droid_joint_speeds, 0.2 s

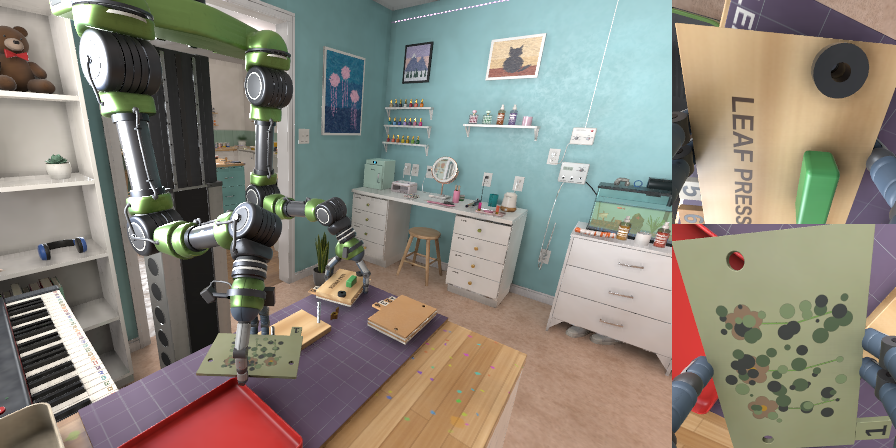R joints -3 2 108 -33 -87 -126, 506 -260 960, 0 1 -100, -55 83 1, 104, tips 0 -60 146, 12 61 147, -12 61 147. L joints -8 -13 112 -11 -61 -160, 442 184 894, -1 -3 -100, 99 16 -1, 104, tips 0 61 146, 12 -60 147, -12 -60 147. Torso joints 734. Base. Camera 903 -597 1370, -52 80 -30, 83 56 4

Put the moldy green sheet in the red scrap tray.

[0.27, 0.21, -0.29, -0.17, -0.15, 0.38, 0.29, 0.000, 0.000, 0.000, 0.000, 0.000, 0.000, 0.000, 0.000, 0.000, 0.00, 0.00, 0.00, 0.00, 0.00, 0.00, 0.29, 0.000, 0.000, 0.000, 0.000, 0.000, 0.000, 0.000, 0.000, 0.000, 0.000, 0.000, 0.000, 0.00]
